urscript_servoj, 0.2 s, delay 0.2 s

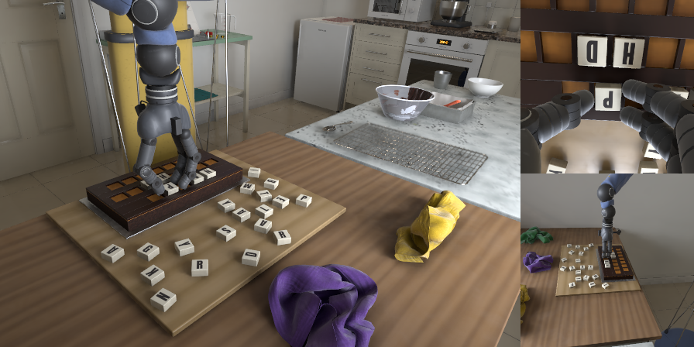R joints 77 50 -110 105 -62 -16 43, 648 -323 70, 1 0 -100, -16 99 0, 28, tips 0 -25 177, 15 25 178, -15 25 178. Torso joints 884. Base. Camera 1334 -627 475, -69 56 -46, 61 79 4
servoj([1.3428, 0.8752, -1.9276, 1.8303, -1.0788, -0.2874, 0.7490])
rq_move(208)
set_thumb([0.000, -0.025, 0.177])
set_index([0.015, 0.025, 0.178])
set_middle([-0.015, 0.025, 0.178])
set_torso([0.884])
set_base([0.000, 0.000, 0.0000])

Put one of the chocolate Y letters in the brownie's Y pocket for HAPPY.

servoj([1.3489, 0.8756, -1.9229, 1.8241, -1.0855, -0.2781, 0.7534])
rq_move(204)
set_thumb([0.000, -0.027, 0.177])
set_index([0.015, 0.026, 0.178])
set_base([0.000, 0.000, -0.0002])
